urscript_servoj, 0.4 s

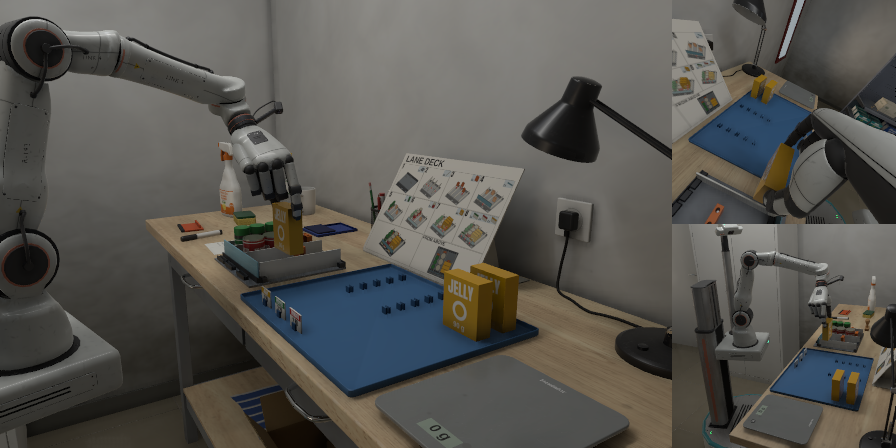R joints -5 7 100 -69 96 94, 582 -107 184, 21 -6 -98, -25 -97 1, 55, tips 21 14 177, 21 117 178, 9 64 89, -15 60 80, -31 60 72. Torso joints 475. Base. Camera -159 -1023 423, 68 70 -23, 71 -70 -2
servoj([-0.0883, 0.1147, 1.7415, -1.1967, 1.6683, 1.6493])
rq_move(152)
set_thumb([0.021, 0.014, 0.177])
set_index([0.021, 0.117, 0.178])
set_middle([0.009, 0.064, 0.089])
set_ring([-0.015, 0.060, 0.080])
set_little([-0.031, 0.060, 0.072])
set_torso([0.475])
set_base([0.000, 0.000, 0.0000])

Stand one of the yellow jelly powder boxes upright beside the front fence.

servoj([-0.2449, 0.1632, 1.7048, -1.2091, 1.7780, 1.7156])
rq_move(181)
set_thumb([0.022, 0.027, 0.176])
set_index([0.022, 0.104, 0.177])
set_little([-0.030, 0.059, 0.073])
set_base([0.000, 0.000, -0.0001])
